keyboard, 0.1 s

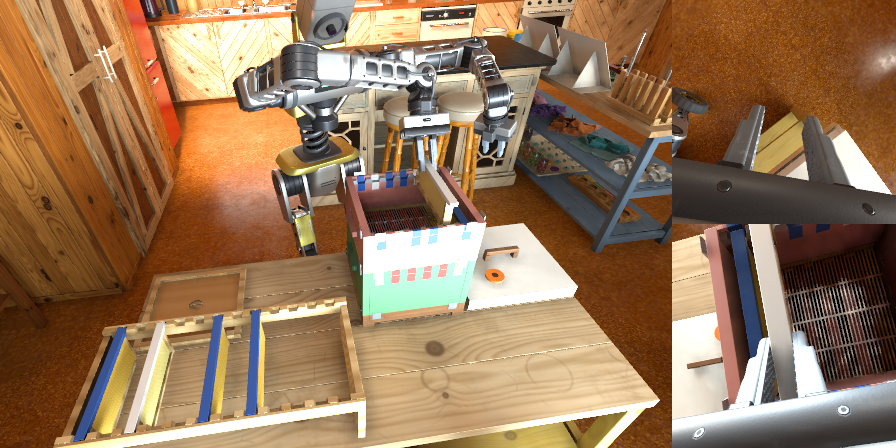R 204 459 802, 7 84 -55, -99 0 -13, 17. L 481 575 1091, 24 94 25, 74 -1 -67, 36. Base. Camera 821, -2 62 79, 100 4 0

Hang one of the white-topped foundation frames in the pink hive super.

R> f11 x17
